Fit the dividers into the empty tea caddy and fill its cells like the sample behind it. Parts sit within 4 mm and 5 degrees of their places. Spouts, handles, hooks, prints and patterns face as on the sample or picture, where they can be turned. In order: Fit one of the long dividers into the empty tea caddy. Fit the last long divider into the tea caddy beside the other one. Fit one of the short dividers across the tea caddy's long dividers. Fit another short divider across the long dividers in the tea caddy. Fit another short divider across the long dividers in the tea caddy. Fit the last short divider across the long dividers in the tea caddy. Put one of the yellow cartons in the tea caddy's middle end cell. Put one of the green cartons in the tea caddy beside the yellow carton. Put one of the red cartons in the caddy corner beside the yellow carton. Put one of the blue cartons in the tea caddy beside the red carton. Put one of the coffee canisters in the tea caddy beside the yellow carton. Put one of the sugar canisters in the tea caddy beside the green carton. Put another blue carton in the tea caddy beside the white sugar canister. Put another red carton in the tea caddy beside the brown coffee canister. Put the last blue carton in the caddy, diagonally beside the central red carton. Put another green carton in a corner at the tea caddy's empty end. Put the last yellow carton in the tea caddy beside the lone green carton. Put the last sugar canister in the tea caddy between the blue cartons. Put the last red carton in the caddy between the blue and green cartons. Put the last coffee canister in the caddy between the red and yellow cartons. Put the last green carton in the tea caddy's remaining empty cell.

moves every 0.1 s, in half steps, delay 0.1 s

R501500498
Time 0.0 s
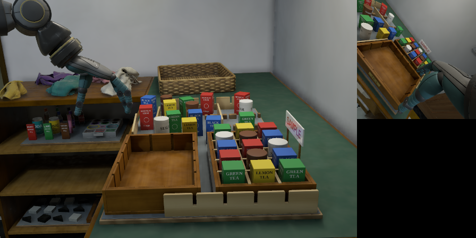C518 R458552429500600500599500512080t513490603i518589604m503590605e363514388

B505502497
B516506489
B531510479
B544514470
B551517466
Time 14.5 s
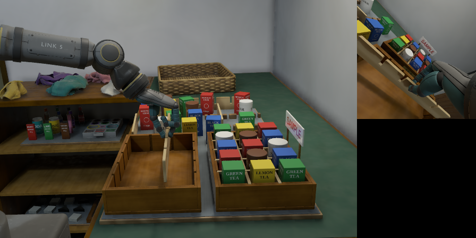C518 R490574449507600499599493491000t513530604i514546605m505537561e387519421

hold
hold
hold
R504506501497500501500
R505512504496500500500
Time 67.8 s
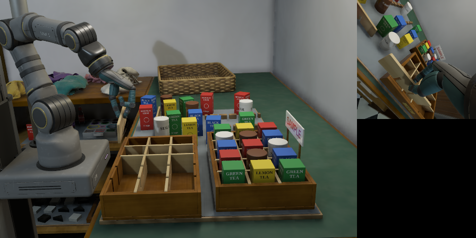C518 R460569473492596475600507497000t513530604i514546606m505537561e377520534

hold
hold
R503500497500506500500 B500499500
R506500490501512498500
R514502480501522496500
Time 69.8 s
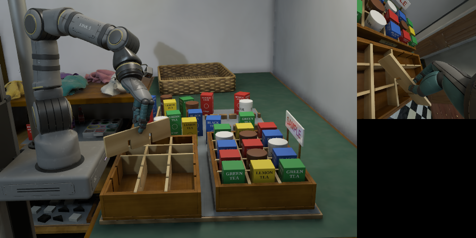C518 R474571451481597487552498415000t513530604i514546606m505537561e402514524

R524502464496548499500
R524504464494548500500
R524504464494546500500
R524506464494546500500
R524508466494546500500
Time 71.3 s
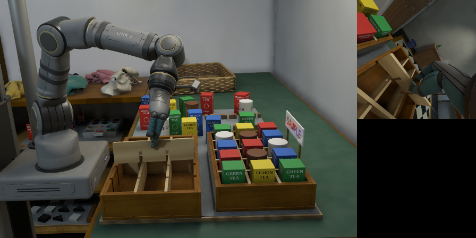C518 R482575437475597495492493401000t513530604i514546606m505537561e421521494

R503508493514504503500
R502510494
R501512496
R500514500
R500514500
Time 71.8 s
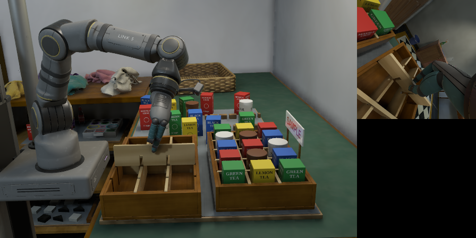C518 R483577436473596502490500401000t513530604i514546606m505537561e423523491

R502510501
R502506501
hold
hold
hold
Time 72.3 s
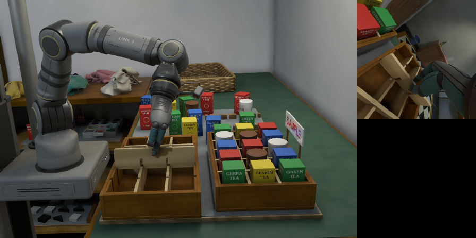C518 R483579436473596502490500401000t512530604i514546606m505537561e423523491

hold
hold
R500500500
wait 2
R501506503487500499500
R500514506474500501500
R501520509463500501500
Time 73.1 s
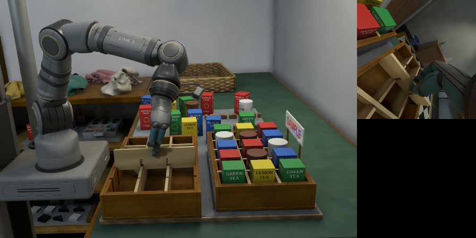C518 R483579436473596499490496401000t512530604i514546606m505537561e423523492

R502522507461500500500e501496513
R500524504472500500500t501501500m500500499e503500503
R499524502
R500528500
R500532500
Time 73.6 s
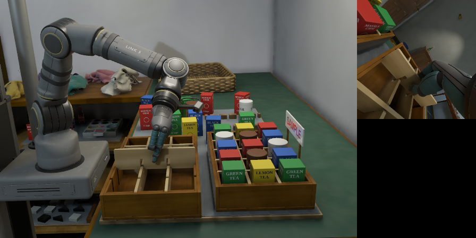C518 R483584437473594479490476404000t513531604i513546606m505537559e424522494

R500538500t500501500i500499500
R500538500t499500500i500501500
R501540498t500499500i500502500
R500540500t500498500i500502500m500500502
R498536499t500497500i499503500
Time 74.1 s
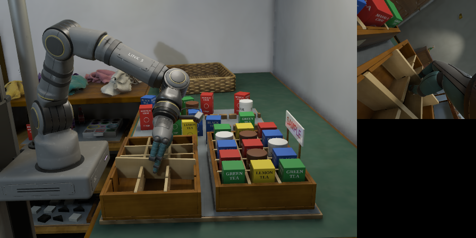C518 R483590437473594479490475404000t512530605i513548606m505537558e425523493

R497532497t500495500i499506500m500500502
R498516495t500497500m500500502
Ri500503500m500500503
R499510497m500500504
Rm500500505
hold
R498508499m500500506
R500494500m499500506
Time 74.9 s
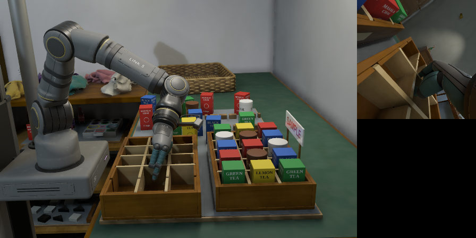C518 R482594437473594479490475404007t512526604i513553606m506537558e426524492

R502476501502500501500m499500507
R503446508502496501500m499500507
R505418519503492503500
R510416547504482506500m500500499
R516432570507470509500
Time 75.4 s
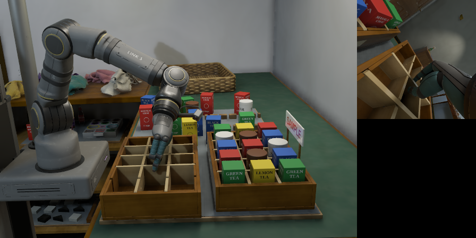C518 R483586438473594479492476403006t512526604i513553606m505537566e424522494

R519456591510462512500m501500497
R519476601512458513500
R518488605514456514500
R516494609514456514500
R512494608514456514500
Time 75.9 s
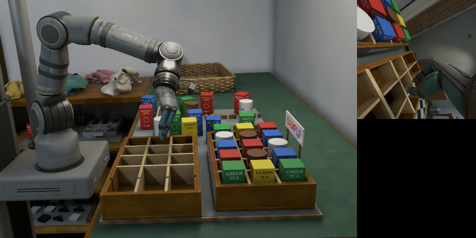C518 R486577456471593478520484403006t512526604i513553606m506537563e418517505

R510496607514456514500
R506496607514456514500
R502496606514456514500
R500496605514456514500
R499496604514456514500
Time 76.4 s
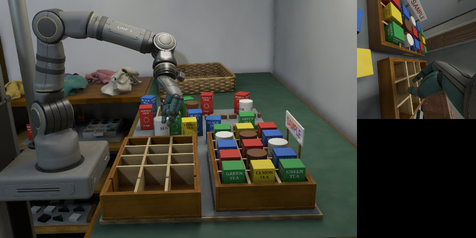C518 R489576480469592477552496414006t512526604i513553606m506537563e411515514

R496498606515456516500
R494498605515458516500
R492500606515458516500e477500527
R490502605516458515500
R485504606516458515500
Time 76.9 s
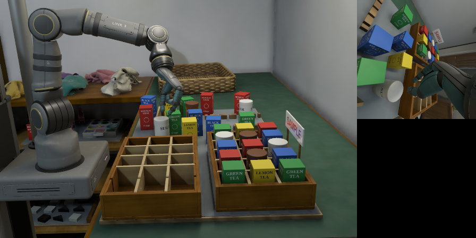C518 R488575503466591476576511436006t513526604i513553606m506537563e406514521

R483506605516456515500
R479510605516456515500
R475514604518458515500
R475526600518460515500
R476534591516462515500
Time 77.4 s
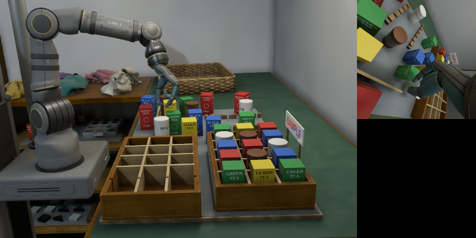C518 R484577526464590475590526465006t513526604i513553606m506537563e402514524

R483542566511472511500
R491540541506484507500
R497528518
R500514506502498501500
hold
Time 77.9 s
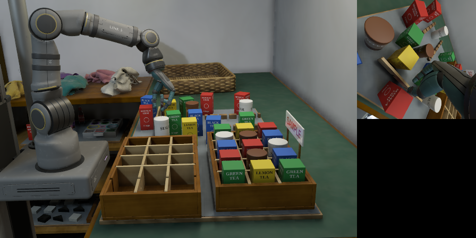C518 R481585540463589474593535485006t513526604i513553606m506537563e404514523

hold
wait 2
R501498496
hold
R501498496
hold
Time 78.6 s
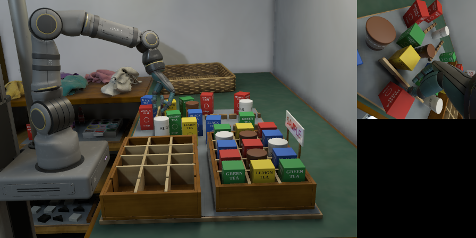C518 R481585540463589475593535485006t513526604i513553606m506537563e403514523

hold
R498510499
R496520499
R496530499
R498530499
R500524500501498496500
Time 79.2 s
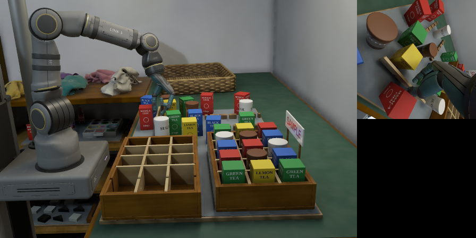C518 R480588540463589475593535485006t513526604i513553606m506537563e404514523

R503514499501498492500t500503500i500495500
R505506498501498487500t500505500i500493500
R505502498499498485500t500505500i501493500
Rt500505500i501492499
Rt500505500
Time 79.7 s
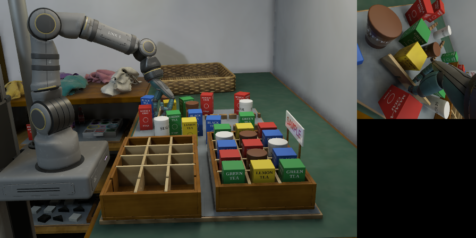C518 R481591540468591474595529486000t513529605i513548606m506537563e402514524

Rt500502499m500500499
Ri501497499m500500498
hold
Rm500500498
hold
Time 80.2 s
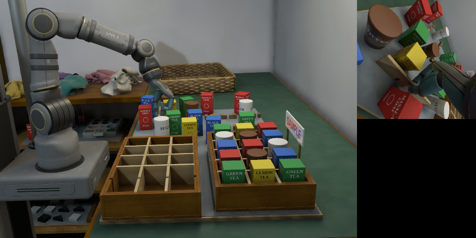C518 R481591540471592474596527487000t512529605i514544606m506537561e400514525

hold
hold
R500484500
R500464500
R501432498
R501406492500502500500
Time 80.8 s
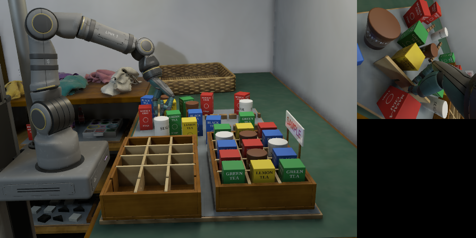C518 R481589540471592474596526487000t512528605i514543605m506537560e399515525

R502396473499510497500
R503402448498520495500
R502424415495530492500
R504444390493538491500e481506521
R502464377491544490500
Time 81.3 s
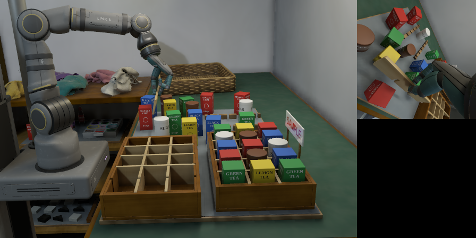C518 R481569532471593476595523477000t512528605i514543605m506537560e393515528

R504478373491546490500
R503488370491546490500
R504494371492546488500
R504500371492546488500
R504504373491546490500
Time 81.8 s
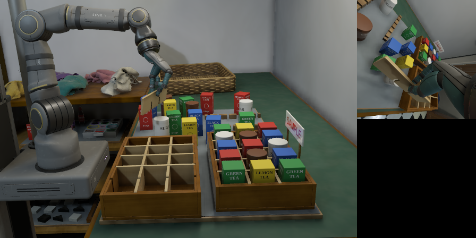C518 R481564506471594480583514446000t512528605i514543605m506537560e393516530

R504508373493546491500
R504510373492546493500
R504514373492546493500
R504516371490546492500
R504516371490546492500
